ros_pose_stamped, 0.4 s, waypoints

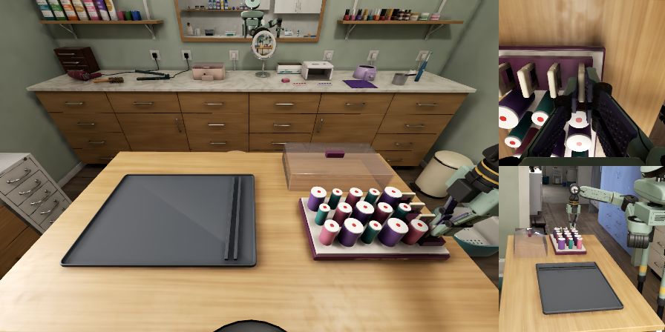R 506 -431 90, 2 2 -100, -100 -2 -2, 7. Base. Camera 242 1 473, 78 1 -63, 1 -100 0
pose: {position: {x: 0.5064, y: -0.4305, z: 0.0896}, orientation: {x: -0.714, y: 0.700, z: 0.000, w: 0.013}}
gripper: {position: 0.0071}
base: {forward: 0.0000, left: 0.0000, turn_left: 0.000}

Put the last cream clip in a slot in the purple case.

pose: {position: {x: 0.5077, y: -0.4291, z: 0.0810}, orientation: {x: -0.714, y: 0.700, z: 0.000, w: 0.000}}
gripper: {position: 0.0001}
base: {forward: 0.0000, left: 0.0003, turn_left: 0.000}
